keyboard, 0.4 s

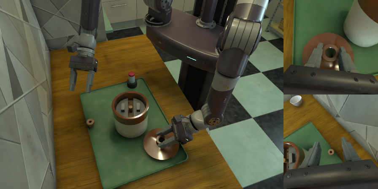R -234 577 564, -12 62 -78, -99 -1 15, 54. L 77 734 438, -75 66 -6, -7 0 100, 41. Base. Camera 779, 0 73 68, 100 0 0

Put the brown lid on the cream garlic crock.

L> r16 s1 x13
